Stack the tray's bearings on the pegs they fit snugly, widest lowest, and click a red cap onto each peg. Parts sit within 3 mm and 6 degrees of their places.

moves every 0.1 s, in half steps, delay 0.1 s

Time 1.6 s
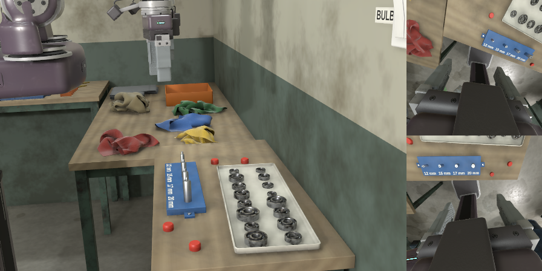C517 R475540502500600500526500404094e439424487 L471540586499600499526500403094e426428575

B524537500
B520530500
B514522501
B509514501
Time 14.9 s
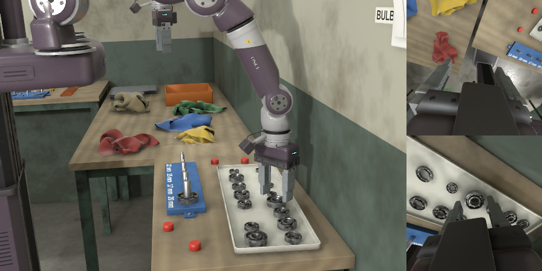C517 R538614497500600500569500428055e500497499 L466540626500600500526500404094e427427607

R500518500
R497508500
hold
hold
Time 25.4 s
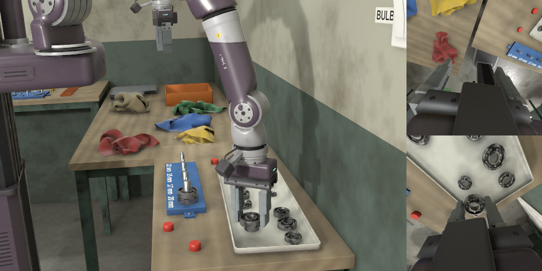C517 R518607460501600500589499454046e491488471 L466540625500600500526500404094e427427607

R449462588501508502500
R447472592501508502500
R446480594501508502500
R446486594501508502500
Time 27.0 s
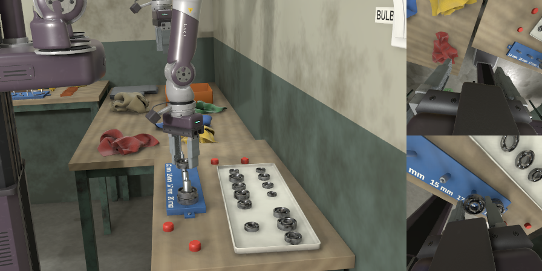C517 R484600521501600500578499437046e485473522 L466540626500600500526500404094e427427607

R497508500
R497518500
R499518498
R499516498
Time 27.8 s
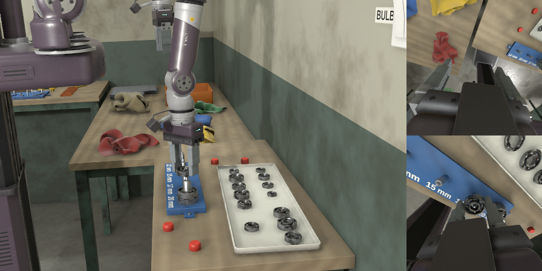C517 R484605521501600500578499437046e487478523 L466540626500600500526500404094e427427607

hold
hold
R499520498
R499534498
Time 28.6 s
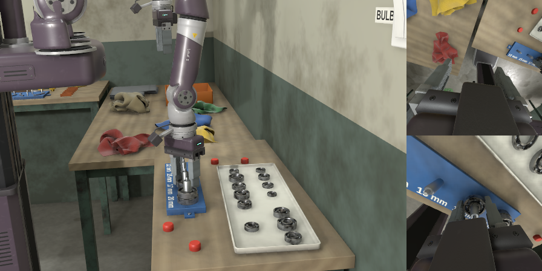C517 R484615521500600500578500437045e488487523 L466540626500600500526500404094e427427607

R497510500
hold
R497502500
R497496500
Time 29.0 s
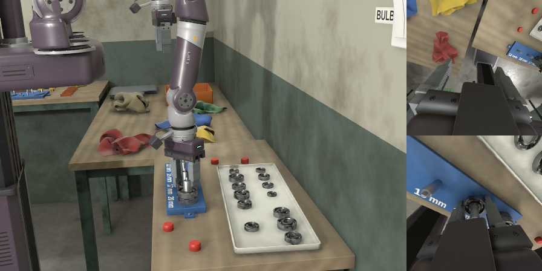C517 R484615521500600500578500437045e489489523 L466540626500600500526500404094e428427607

R497494500
hold
hold
hold
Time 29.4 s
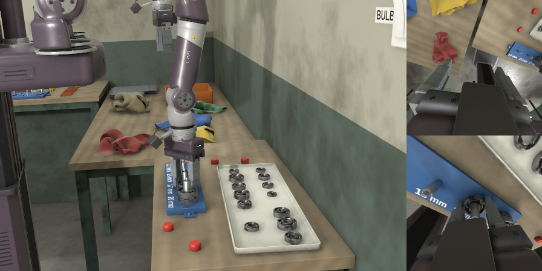C517 R484615521501600500578499437045e488488524 L466540626500600500526500404094e427427607

R499498498500500500510
R499498498500500500506
R499496498
R499482498
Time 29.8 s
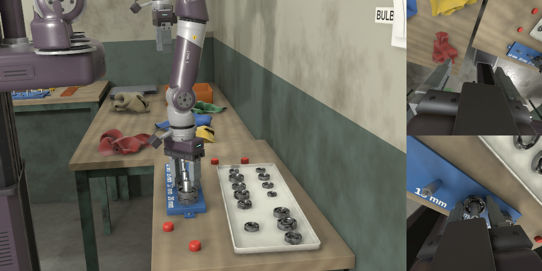C517 R484615521501600500578499437051e488488524 L466540626500600500526500404094e427427607

R499470498
R500478500
R498492501
R497498500
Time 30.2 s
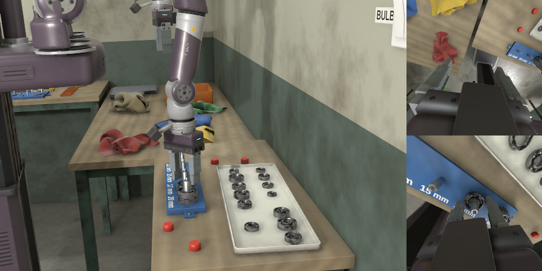C517 R484611521501600500578499437051e488484523 L466540626500600500526500404094e427427607

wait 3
R499500498
hold
hold
R499498498500500500473
hold
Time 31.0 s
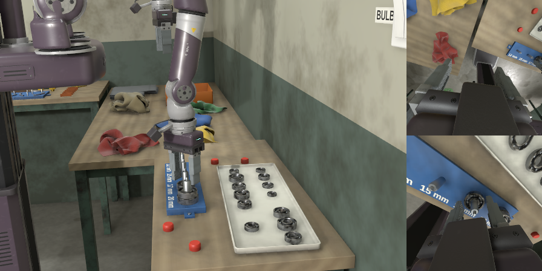C517 R484611521501600500578499437051e488484523 L466540626500600500526500404094e427427607

hold
hold
R499500498
R499508498
R497516500
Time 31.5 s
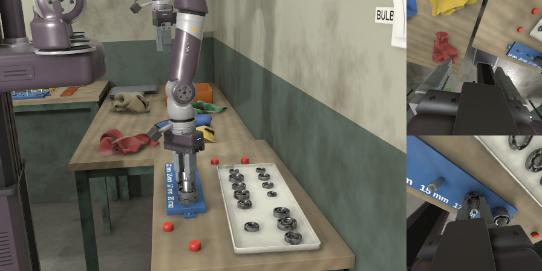C517 R484611521500600500578499437024e488484523 L466540626500600500526500404094e427427607

R500516500
R500518500
R500520500
hold
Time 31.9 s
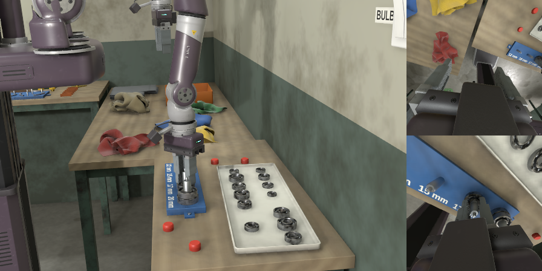C517 R484612521500600500578500437024e488485523 L465540626500600500526500404094e428427607

R500512500
R500504500
R500502500
hold
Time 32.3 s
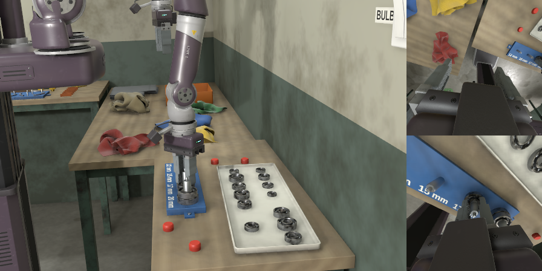C517 R484612521500600500578500437024e488485523 L466540626500600500526500404094e428427607

hold
R504462502500500500526
R511426507
R538440520
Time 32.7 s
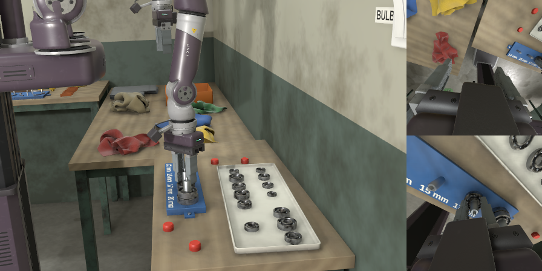C517 R484609521500600500578500437045e488482523 L466540626500600500526500404094e427427607

R568474536
R583496545
R585508543
R583516542
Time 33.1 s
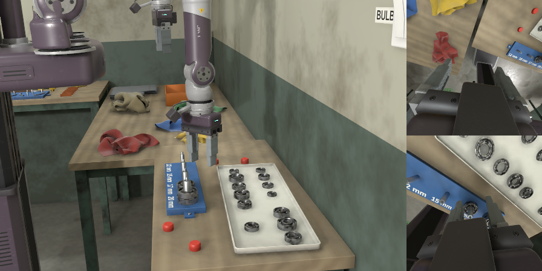C517 R497601528500600500578500437050e487475525 L466540626500600500526500404094e427427607

R576522540
R560528533
R545530525
R523520512
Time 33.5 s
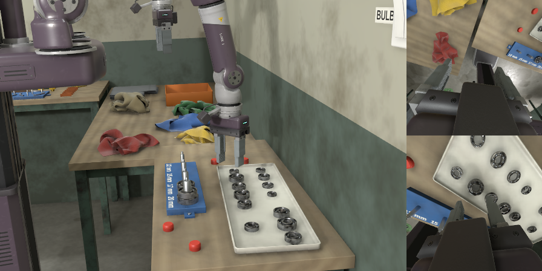C517 R515606537499600499578500437050e491484529 L466540626500600500526500404094e427427607

hold
hold
hold
hold
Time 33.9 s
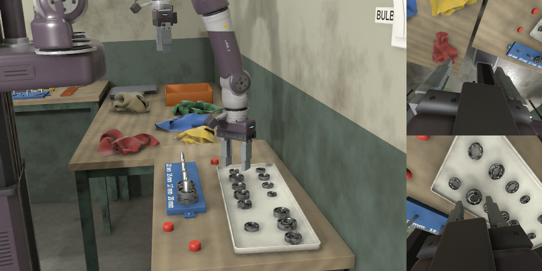C517 R518609539500600500578500437050e492488529 L466540626500600500526500404094e427427607

R499514498
R497528500
R497528500
R499524498
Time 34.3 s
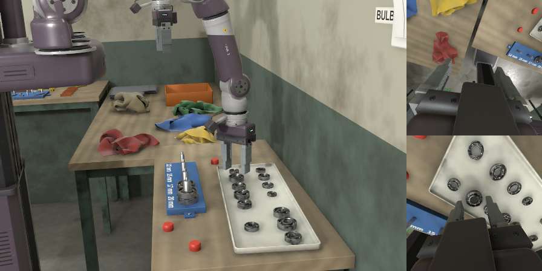C517 R518612539500600500578500437050e492491529 L466540626500600500526500404094e427427607

R497520497
R499516498
hold
hold
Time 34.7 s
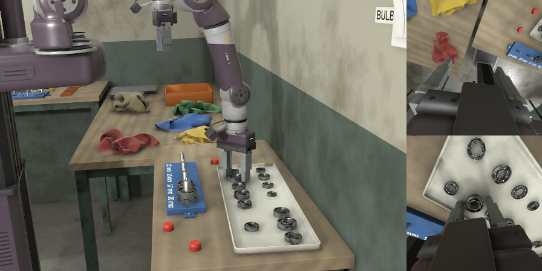C517 R518617539500600500578500437050e493496529 L466540626500600500526500404094e427427607

hold
hold
R497500500502500499479
hold
R499498498
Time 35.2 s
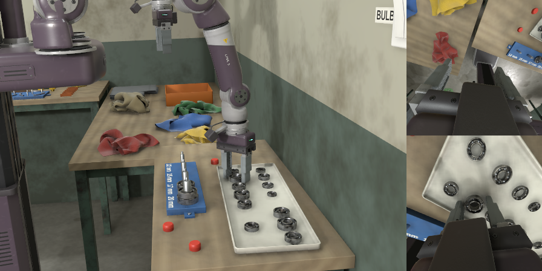C517 R517618539500600500578500437048e492496529 L466540626500600500526500404094e427427607

hold
R497484497
R493462492
R482446479
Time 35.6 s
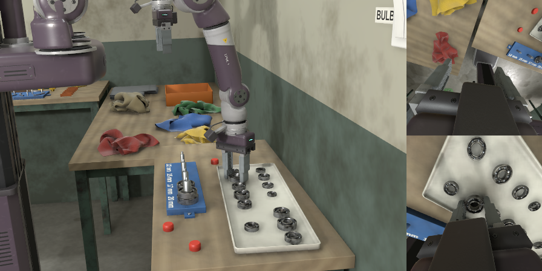C517 R517617538500600500578500437041e492495529 L466540626500600500526500404094e427427607

R462440456
R448444439498500501500
R439452431
R436462428
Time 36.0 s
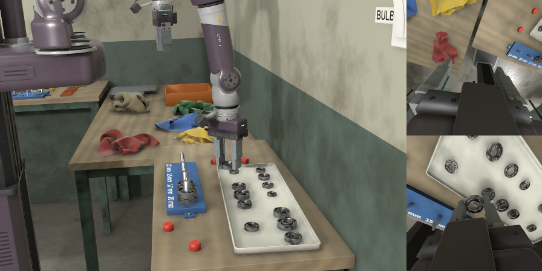C517 R510605530501600500578500437041e491480524 L466540626500600500526500404094e427427607

R436470426
R435480424e497474447 Le500500500
R434488423e503484442 Le499500498
R440494430e500494442
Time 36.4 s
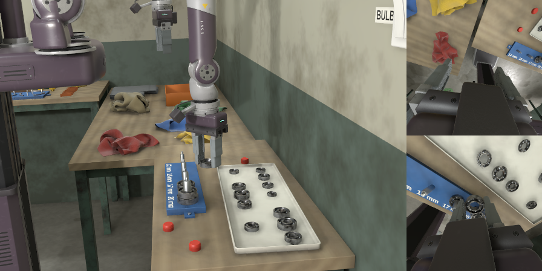C517 R497598514501600500578500437041e489471513 L466540626500600500526500404094e427427607

R448502442e498504449
R465506462e498508464
R483504483e500506484
Re500502497
